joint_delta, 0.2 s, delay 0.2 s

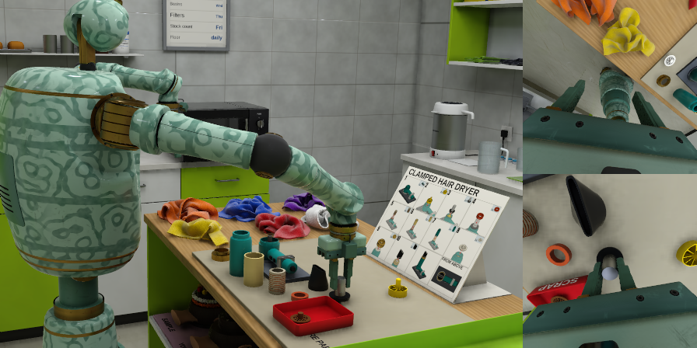R joints 83 46 -111 63 -104 72 -84, 523 -404 55, 0 -1 -100, 99 -16 0, 26. L joints 116 62 -109 123 132 -103 107, 376 270 286, 0 0 -100, 26 -96 0, 86. Torso joints 423. Base. Camera -486 -1582 647, 54 82 -21, 84 -54 3

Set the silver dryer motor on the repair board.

R492496502494501493502492 L500499500499500500500500 B500500500
